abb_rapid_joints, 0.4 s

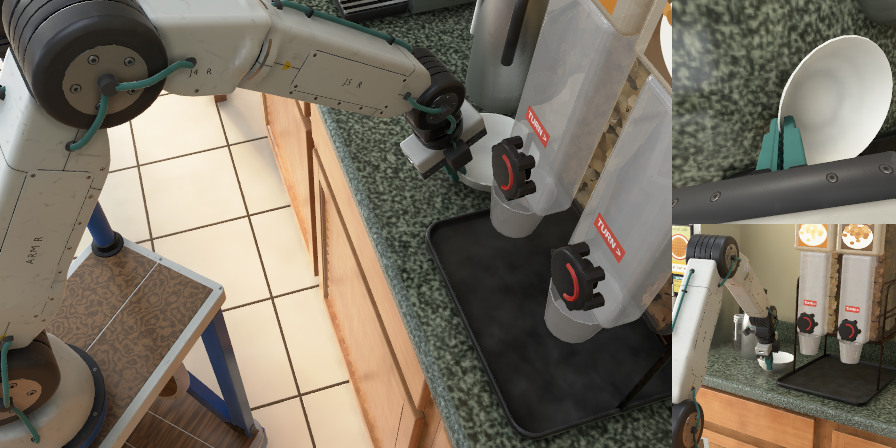R joints -58 26 101 0 31 90, 596 545 953, 20 31 -93, 49 79 37, 3. Camera 762 -145 1773, -28 51 -81, 88 47 -1
MoveAbsJ [-57.9,26.4,100.8,-0.1,31.0,89.8], vmax, fine, tool0;
g_MoveTo 2.7;

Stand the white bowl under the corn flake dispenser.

MoveAbsJ [-57.9,26.1,100.7,-0.1,31.4,89.8], vmax, fine, tool0;
g_MoveTo 0.4;
